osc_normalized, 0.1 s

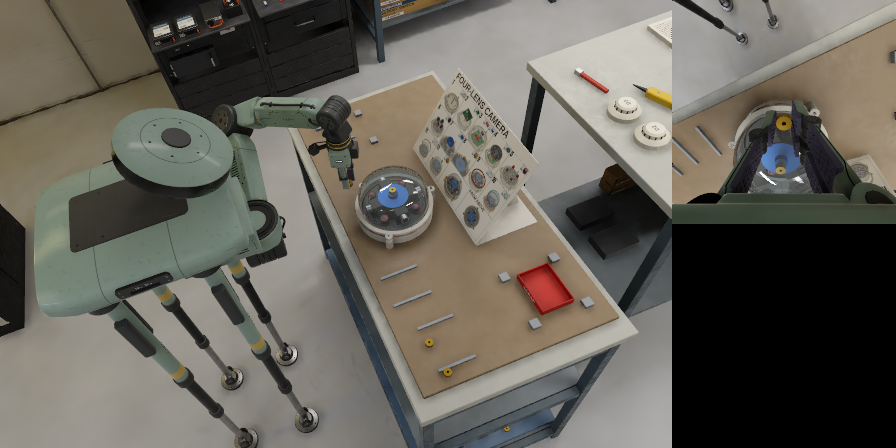R 504 89 163, 0 -1 -100, 40 92 -1, 19. Base. Camera 304 -905 1312, 9 60 -80, 94 -32 -14

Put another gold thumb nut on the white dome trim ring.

[0.079, 0.080, -0.025, 0.008, 0.007, 0.012, 0.84, 0.000, 0.000, 0.000]
